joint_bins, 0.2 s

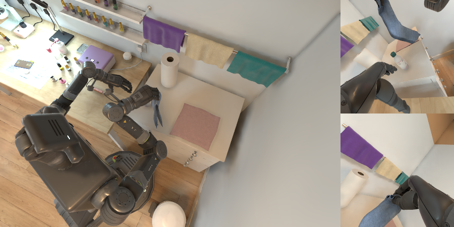R joints 51 -11 -57 121 -40 -115 40, 439 33 641, 65 -11 -75, 74 -13 66, 0, tips 14 41 125, 20 54 126, 3 53 125, -12 47 122, -28 49 109. L joints 7 38 13 120 73 -86 -30, 391 280 431, 11 -14 -98, -63 75 -18, 96, tips 15 12 123, 21 -106 124, 4 -106 125, -13 -107 122, -28 -104 102. Torso joints 296. Base. Camera 148 -302 1397, 33 25 -91, 69 -73 5

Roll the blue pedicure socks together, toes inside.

126 130 126 133 129 130 128 1 128 128 128 128 128 128 128 128 128 128 128 128 128 128 128 128 128 128 128 128 128 128 255 128 128 128 128 128 128 128 128 128 128 128 128 128 128 128 128 128 128 128
